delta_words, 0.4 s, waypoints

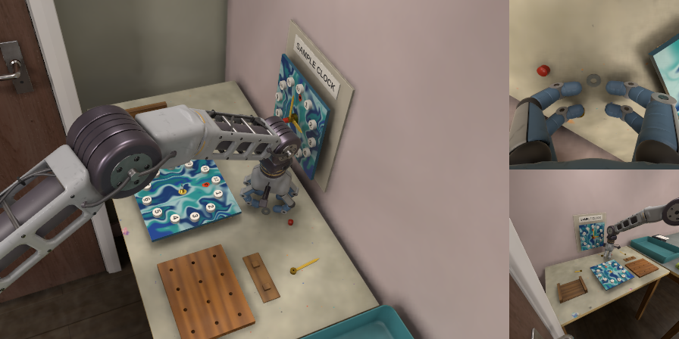R 100 911 743, 2 99 14, -97 -1 22, 31, tips 19 -23 131, 18 23 131, -18 23 131, -18 -23 130. Base. Camera 1723, 5 73 68, 100 -7 0

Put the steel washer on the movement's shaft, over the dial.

R down 12 close 1t500500500i500500500m500500499r500500500
